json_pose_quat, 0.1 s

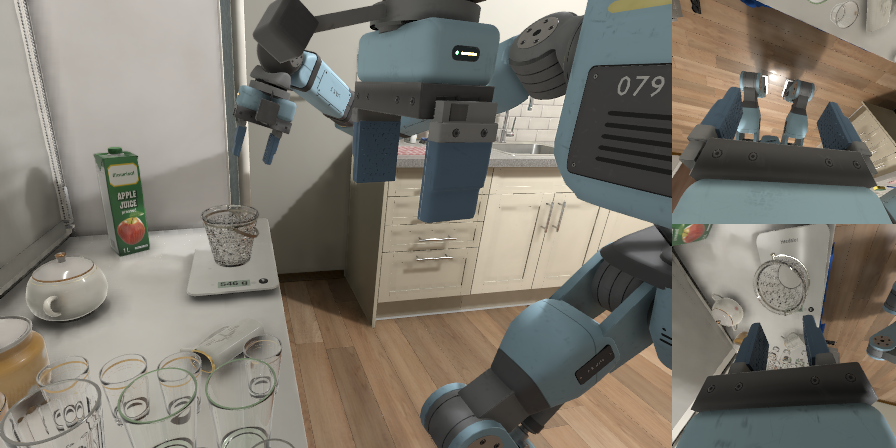R 555 -423 960, 29 -1 -96, -95 5 -29, 45. L 511 19 1012, 0 0 -100, 0 -100 0, 94. Camera 663 260 1078, -35 -87 -34, -93 36 4
{"right": {"position": [0.555, -0.423, 0.960], "rotation": [0.103, -0.681, 0.718, -0.106], "gripper": 0.045}, "left": {"position": [0.511, 0.019, 1.012], "rotation": [0.000, 1.000, 0.000, 0.000], "gripper": 0.094}}

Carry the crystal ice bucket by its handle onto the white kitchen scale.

{"done": true}
